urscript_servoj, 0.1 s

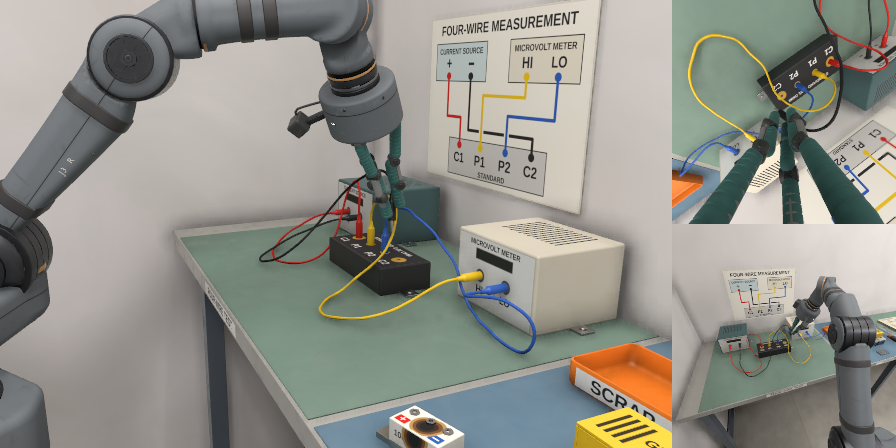R joints -29 79 31 53 -4 91 -58, 607 -237 146, 50 -1 -87, 31 94 17, 14. Torso joints 553. Base. Camera -175 -633 333, 82 51 -24, 53 -85 0
servoj([-0.5067, 1.3753, 0.5441, 0.9324, -0.0720, 1.5832, -1.0051])
rq_move(227)
set_torso([0.553])
set_base([0.000, 0.000, 0.0000])

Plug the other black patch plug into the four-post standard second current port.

servoj([-0.6393, 1.5416, 0.5953, 1.0010, 0.1875, 1.3779, -0.9518])
rq_move(254)
